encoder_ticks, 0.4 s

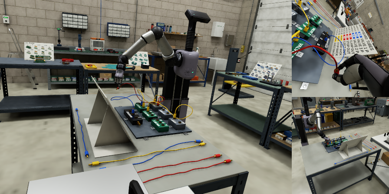R joints 148 33 -74 101 -95 49 62, 260 -584 164, -1 -4 -100, 94 -35 0, 3, tips 13 28 104, 13 50 105, 5 37 55, -8 34 49. Torso joints 827. Base. Camera 1590 -775 503, -92 27 -29, 25 96 8
3733,2419,1202,3203,969,2602,2749,3,13,28,104,13,50,105,5,37,55,-8,34,49,827,0,0,2048

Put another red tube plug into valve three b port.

3785,2393,1194,3369,1045,2692,2956,0,14,34,102,14,45,104,5,37,56,-8,35,48,828,0,0,2048
